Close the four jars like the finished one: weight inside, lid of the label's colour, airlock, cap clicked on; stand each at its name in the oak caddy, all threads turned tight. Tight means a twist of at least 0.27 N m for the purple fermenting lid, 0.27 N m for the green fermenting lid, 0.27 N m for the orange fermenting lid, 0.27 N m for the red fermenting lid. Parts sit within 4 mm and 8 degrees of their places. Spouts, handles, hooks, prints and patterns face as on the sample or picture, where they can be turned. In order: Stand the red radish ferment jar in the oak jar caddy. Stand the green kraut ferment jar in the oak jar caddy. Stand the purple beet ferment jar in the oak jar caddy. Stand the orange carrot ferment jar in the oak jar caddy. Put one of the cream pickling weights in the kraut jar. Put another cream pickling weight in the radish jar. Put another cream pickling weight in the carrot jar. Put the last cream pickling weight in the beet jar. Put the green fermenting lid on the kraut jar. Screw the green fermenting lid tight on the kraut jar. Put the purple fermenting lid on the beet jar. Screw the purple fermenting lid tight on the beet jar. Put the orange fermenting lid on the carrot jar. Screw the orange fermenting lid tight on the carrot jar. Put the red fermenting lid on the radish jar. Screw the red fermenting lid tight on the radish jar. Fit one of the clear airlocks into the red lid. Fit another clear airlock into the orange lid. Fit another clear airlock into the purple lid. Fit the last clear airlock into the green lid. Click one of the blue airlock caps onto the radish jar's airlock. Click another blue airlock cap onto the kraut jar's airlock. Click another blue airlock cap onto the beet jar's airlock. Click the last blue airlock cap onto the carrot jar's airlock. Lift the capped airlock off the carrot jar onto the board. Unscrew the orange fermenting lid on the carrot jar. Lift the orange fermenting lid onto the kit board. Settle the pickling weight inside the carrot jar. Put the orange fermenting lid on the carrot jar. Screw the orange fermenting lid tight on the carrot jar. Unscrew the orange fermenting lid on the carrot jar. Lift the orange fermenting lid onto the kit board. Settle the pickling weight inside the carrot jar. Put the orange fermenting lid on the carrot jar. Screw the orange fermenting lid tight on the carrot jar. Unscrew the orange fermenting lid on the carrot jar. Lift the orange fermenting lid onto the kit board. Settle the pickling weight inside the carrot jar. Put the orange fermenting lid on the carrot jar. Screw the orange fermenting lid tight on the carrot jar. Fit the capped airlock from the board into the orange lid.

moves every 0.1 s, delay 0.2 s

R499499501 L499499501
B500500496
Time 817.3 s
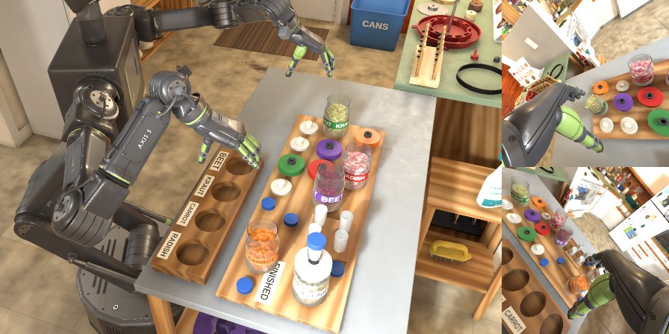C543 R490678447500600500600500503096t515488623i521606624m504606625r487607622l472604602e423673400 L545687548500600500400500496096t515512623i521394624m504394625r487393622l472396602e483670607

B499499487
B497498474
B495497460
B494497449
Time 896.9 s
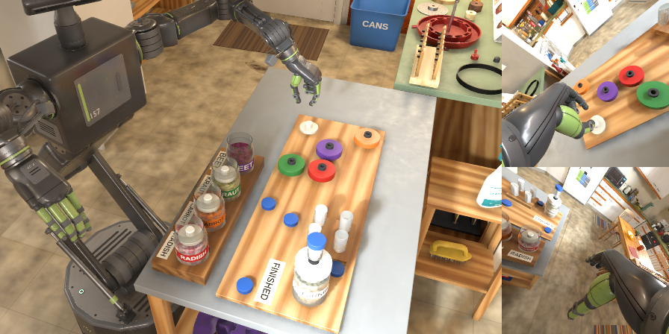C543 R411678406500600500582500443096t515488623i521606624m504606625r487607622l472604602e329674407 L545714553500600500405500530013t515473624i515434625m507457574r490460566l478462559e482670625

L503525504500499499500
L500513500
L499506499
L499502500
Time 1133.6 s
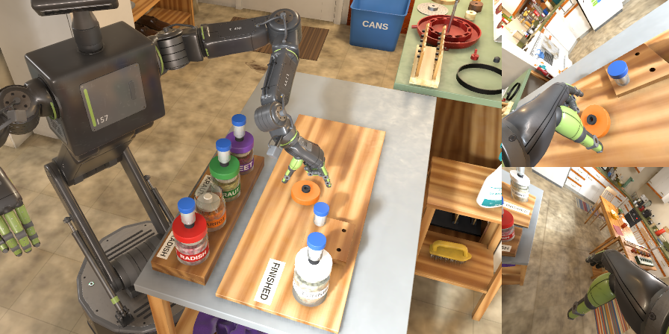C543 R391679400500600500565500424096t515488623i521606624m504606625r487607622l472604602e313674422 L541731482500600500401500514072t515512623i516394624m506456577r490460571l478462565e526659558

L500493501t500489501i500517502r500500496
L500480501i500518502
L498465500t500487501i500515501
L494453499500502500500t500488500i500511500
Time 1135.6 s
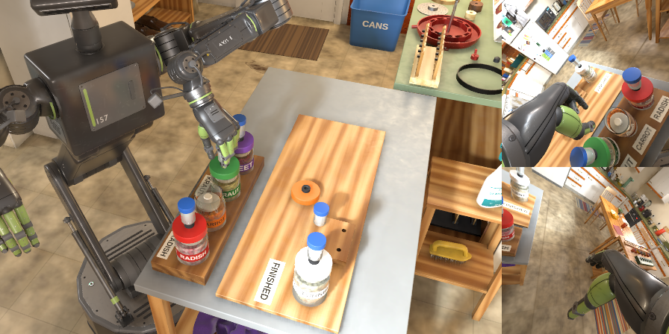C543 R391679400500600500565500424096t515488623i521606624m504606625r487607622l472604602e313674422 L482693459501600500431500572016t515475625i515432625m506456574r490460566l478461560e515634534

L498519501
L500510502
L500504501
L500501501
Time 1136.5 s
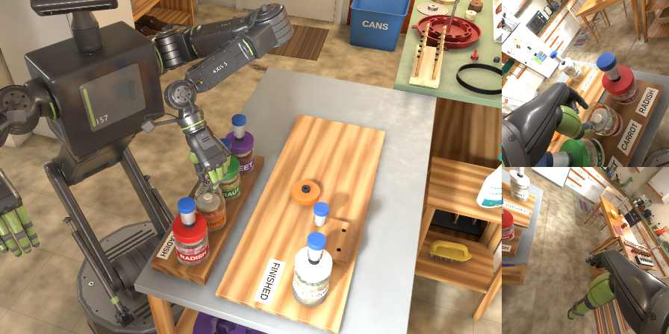C543 R391679400500600500565500424096t515488623i521606624m504606625r487607622l472604602e313674422 L477708457500600500435500576017t515476625i515432625m506456574r490460566l478461560e516640527

L498516500
L500514501
L500511502
L500509502
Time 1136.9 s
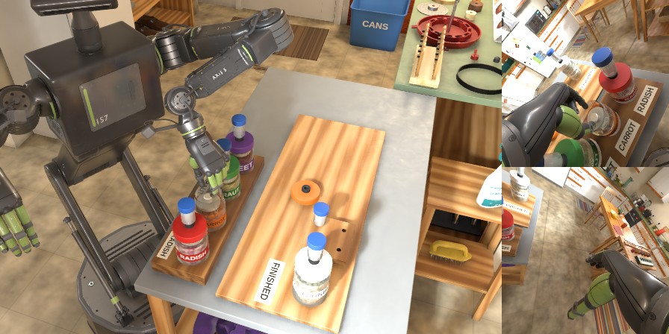C543 R391679400500600500565500424096t515488623i521606624m504606625r487607622l472604602e313674422 L477713457500600500435500576017t515476625i515432625m506456574r490460566l478461560e516643525

L500508502
L500508502
hold
L500504502t500505500
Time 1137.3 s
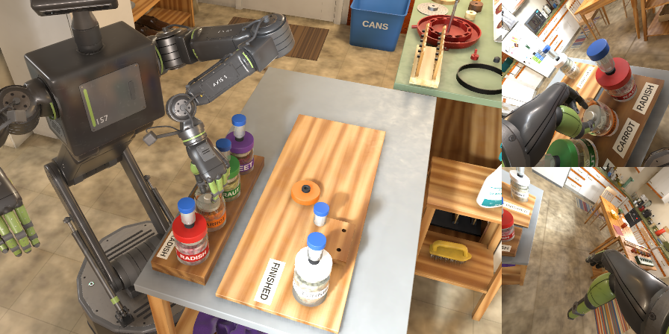C543 R391679400500600500565500424096t515488623i521606624m504606625r487607622l472604602e313674422 L477718457500600500435500576012t515472624i515433625m506456574r490460566l478461560e517646523

Lt500507501i499496501
Lt501508501
Lt501509501i499495500
Lt501500501i500503500
Lt500498501
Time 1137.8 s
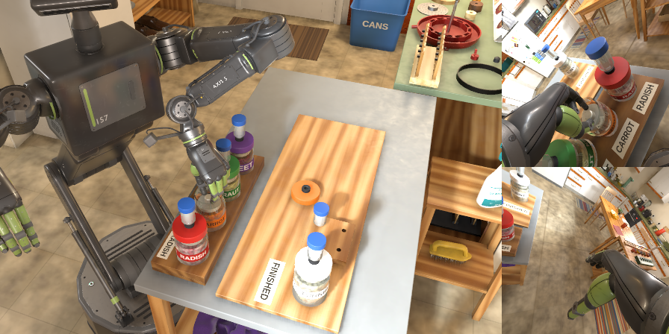C543 R391679400500600500565500424096t515488623i521606624m504606625r487607622l472604602e313674422 L477718457500600500435500576010t515471623i515435625m506456574r490460566l478461560e517646523

hold
Lt500499500
Lt501495498i501506498m500500499r500500498l501500498
Lt501491497i501510497m500500497r500500497l501500497
Li501511496
L500500501t501491498i501511497m500500497r500500497l501500497
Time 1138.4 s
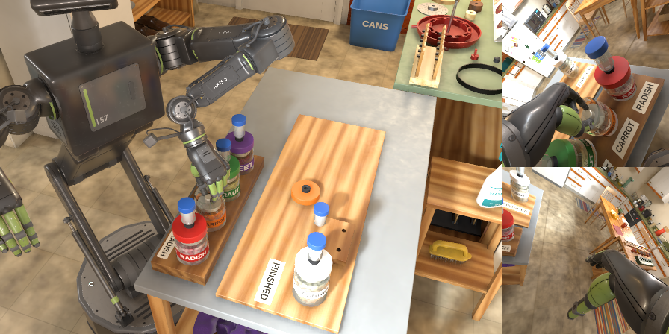C543 R391679400500600500565500424096t515488623i521606624m504606625r487607622l472604602e313674422 L477719457500600500435500576007t515469624i516436625m506456573r490460565l479461559e517647523

L501500501m500500497r500500497
L501500501t501490497m500500497l501500498
L501500500m500500497r500500497l500500498
hold
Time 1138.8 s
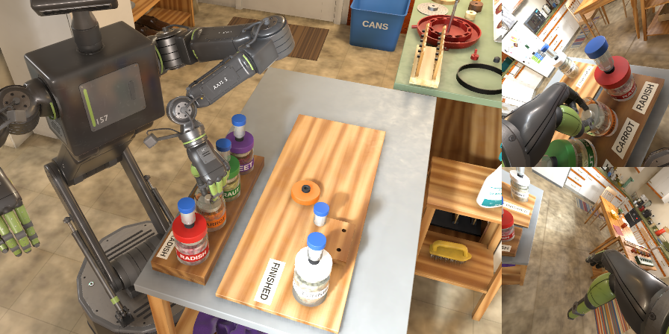C543 R391679400500600500565500424096t515488623i521606624m504606625r487607622l472604602e313674422 L477719457500600500435500576007t515469624i515437625m506456569r490460561l479461555e517647523

L501500501m500500497r500499497l500500498
hold
Lm500500497r500499498l500499498
Lt501493498i501507498l500499499
L501499501t500498500i500502500m500500501r500500501l500500501
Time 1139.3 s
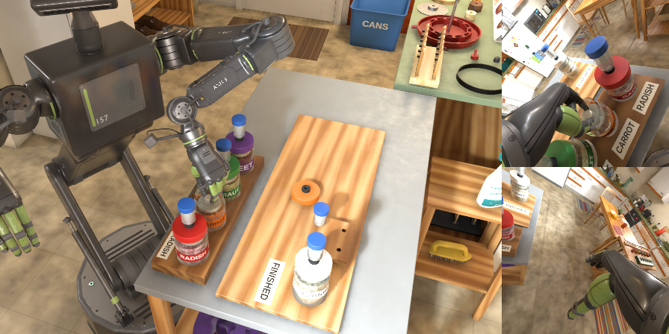C543 R391679400500600500565500424096t515488623i521606624m504606625r487607622l472604602e313674422 L477719457500600500435500576007t515469624i515437625m506456566r490459558l479461553e517647523

Lt500501500i500499500
L501497501t500501500i500498500
L501496501
L500494501
L500491501e497492501
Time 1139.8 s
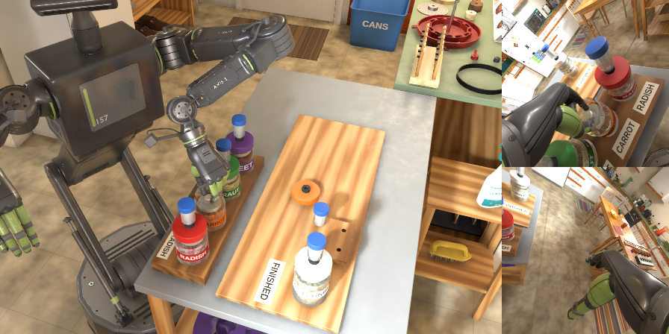C543 R391679400500600500565500424096t515488623i521606624m504606625r487607622l472604602e313674422 L477718457500600500435500576010t515471624i515436625m506456566r490459558l479461553e517647523

L500486501t500501500m500500501
L500482501i500499500m500499503r500500503l500501503
L500480502m500499504r500500504
L500483502t500501500m500499504l501501503
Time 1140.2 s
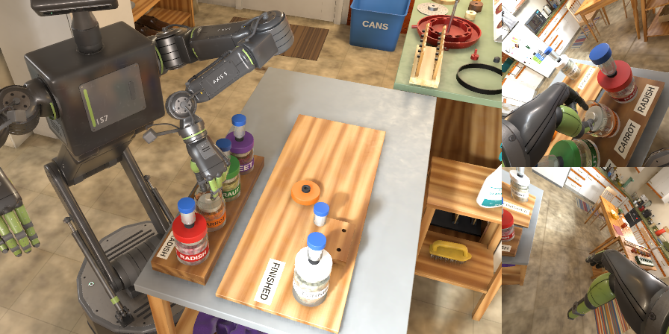C543 R391679400500600500565500424096t515488623i521606624m504606625r487607622l472604602e313674422 L477714457500600500434500576011t515471624i515435625m506456566r490459559l479461553e516644524

L500489501m500500502r500500502
Lm500500502r500500502l501500502
Lm500500502
Lr499500502
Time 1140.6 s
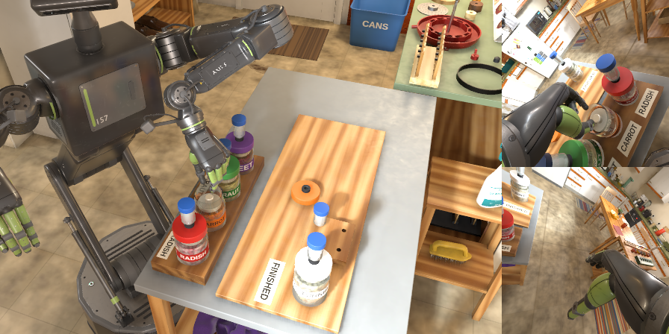C543 R391679400500600500565500424096t515488623i521606624m504606625r487607622l472604602e313674422 L477708457500600500435500576012t515472624i515434625m506455570r491459563l479462557e516641526

Li500499500
Lt500506502i500493502m499500506r500501503l500500501
Lt500518503i500482503m499497523r500504514l501502507
Lt500530501i502470501m498476545r498487542l500498529
Lt500532497i504470497m496444544r497452553l496472547
Lt501523496i505480496m499443526r498432538l492438536
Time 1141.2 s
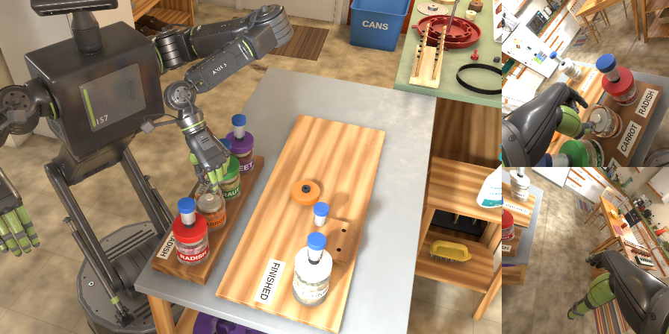C543 R391679400500600500565500424096t515488623i521606624m504606625r487607622l472604602e313674422 L477708457500600500435500576024t515479626i515425627m506456581r490462569l479463561e516641526

Lm501469506r500453513l493442514
Lt500504499i502497499m501486500r500476499
Lr500492498l500488495
Ll500494497
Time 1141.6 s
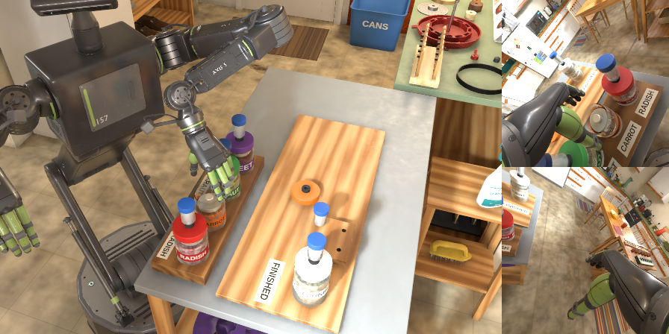C543 R391679400500600500565500424096t515488623i521606624m504606625r487607622l472604602e313674422 L477708457500600500435500576096t515511623i520395625m504399625r488402623l473410608e516641526

L501496502i500501500m500499500r500502500l500498499
L501485502t500486503i500506502m500505500
L503471502500499500500t500496501i500501500m500504500
L508458505500497499500t500481503i500508501m500507500e496479517
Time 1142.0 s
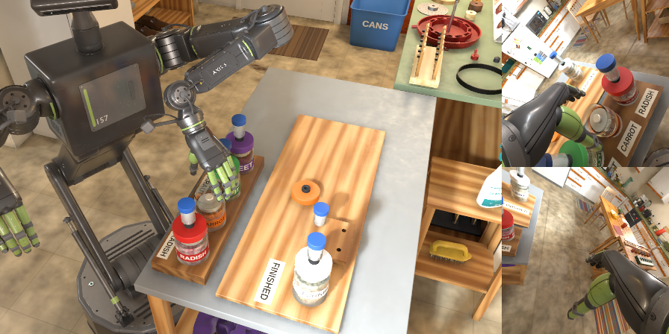C543 R391679400500600500565500424096t515488623i521606624m504606625r487607622l472604602e313674422 L477708457500600500435500576096t515512623i521398625m504394626r488395621l472398603e516641526

L517454509500495500500t500504499i500497499m500501500l500501501e497479524
L531464514500491500500
L543481519500487500500l500500501
L548499521500485500500
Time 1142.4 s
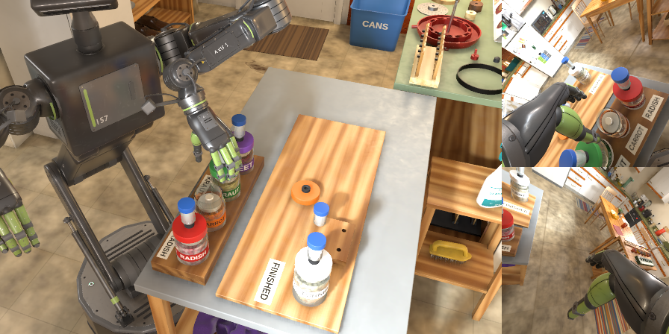C543 R391679400500600500565500424096t515488623i521606624m504606625r487607622l472604602e313674422 L481693458500600500431500573081t515499626i521404627m504400626r488397622l472398604e515633534

L549511520500485500500
L548517520500485500500e509515525
L546518520500485500500e507514524
L547518520500485499500e507516522
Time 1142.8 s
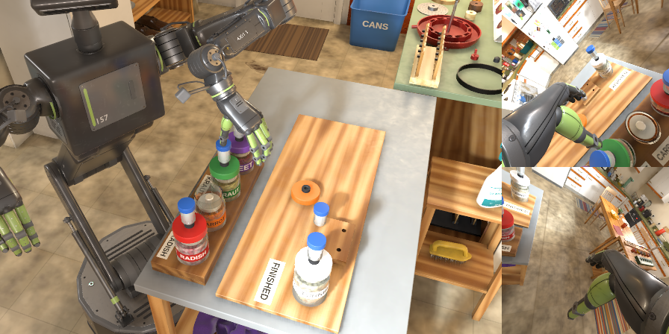C543 R391679400500600500565500424096t515488623i521606624m504606625r487607622l472604602e313674422 L500690466500600500418500557094t515508624i521399626m504399626r488397622l472400605e519637547

L547519520500485499500e506516520
L546522520500485499500
L543526518500486500500
L538535516500488500500
